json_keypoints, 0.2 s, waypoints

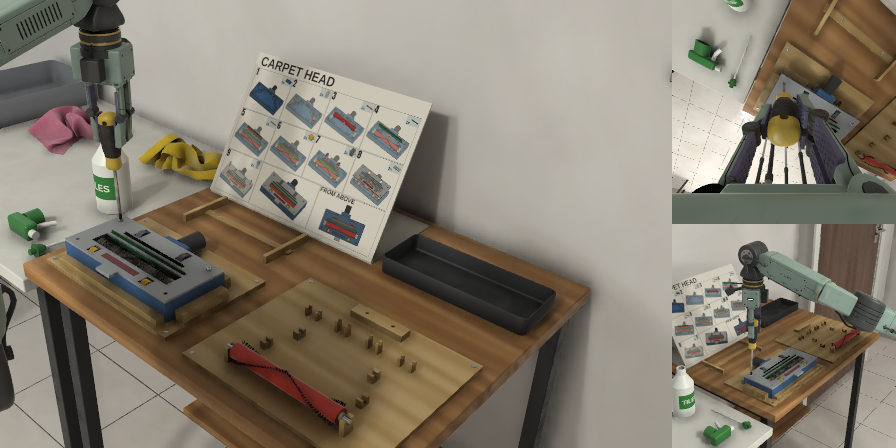R 683 373 212, 0 0 -100, 50 -86 0, 31. Base. Camera 20 -667 706, 68 55 -48, 65 -76 4
{"arm": {"points": [682.9, 372.9, 331.8, 670.3, 395.0, 211.8, 695.9, 351.1, 211.8]}, "base": [0.0, 0.0, 0.000]}

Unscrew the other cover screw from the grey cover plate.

{"arm": {"points": [682.8, 373.0, 330.7, 662.4, 374.9, 210.7, 703.8, 371.5, 210.8]}, "base": [-0.2, -0.5, -0.001]}
